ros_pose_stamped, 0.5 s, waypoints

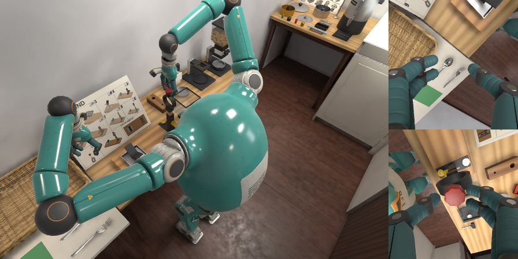R 307 -48 319, 1 1 -100, 95 -32 1, 38, tips 0 -28 146, 12 27 146, -12 27 146. L 295 383 303, 1 0 -100, -79 -61 0, 44, tips 0 31 146, 12 -30 147, -12 -30 147. Base. Camera -299 487 1059, 40 -48 -79, -73 -68 4
right_pose: {position: {x: 0.3068, y: -0.0477, z: 0.3193}, orientation: {x: -0.813, y: -0.583, z: -0.010, w: 0.001}}
right_gripper: {position: 0.0378}
right_thumb: {thumb_x: 0.0000, thumb_y: -0.0280, thumb_z: 0.1456}
right_index: {index_x: 0.0115, index_y: 0.0269, index_z: 0.1463}
right_middle: {middle_x: -0.0115, middle_y: 0.0269, middle_z: 0.1464}
left_pose: {position: {x: 0.2947, y: 0.3832, z: 0.3034}, orientation: {x: 0.897, y: -0.442, z: 0.004, w: 0.000}}
left_gripper: {position: 0.0441}
left_thumb: {thumb_x: 0.0000, thumb_y: 0.0311, thumb_z: 0.1456}
left_index: {index_x: 0.0115, index_y: -0.0302, index_z: 0.1465}
left_middle: {middle_x: -0.0115, middle_y: -0.0301, middle_z: 0.1467}
base: {forward: 0.0000, left: 0.0000, turn_left: 0.000}

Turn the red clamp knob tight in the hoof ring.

right_pose: {position: {x: 0.3067, y: -0.0505, z: 0.3193}, orientation: {x: -0.359, y: -0.933, z: -0.008, w: 0.002}}
right_gripper: {position: 0.0380}
right_thumb: {thumb_x: 0.0000, thumb_y: -0.0290, thumb_z: 0.1455}
right_index: {index_x: 0.0115, index_y: 0.0272, index_z: 0.1462}
right_middle: {middle_x: -0.0115, middle_y: 0.0279, middle_z: 0.1463}
left_pose: {position: {x: 0.2940, y: 0.3840, z: 0.3033}, orientation: {x: 0.897, y: -0.443, z: 0.000, w: -0.001}}
left_gripper: {position: 0.0439}
left_thumb: {thumb_x: 0.0000, thumb_y: 0.0310, thumb_z: 0.1457}
left_index: {index_x: 0.0115, index_y: -0.0304, index_z: 0.1465}
left_middle: {middle_x: -0.0115, middle_y: -0.0300, middle_z: 0.1470}
base: {forward: 0.0000, left: -0.0004, turn_left: 0.000}
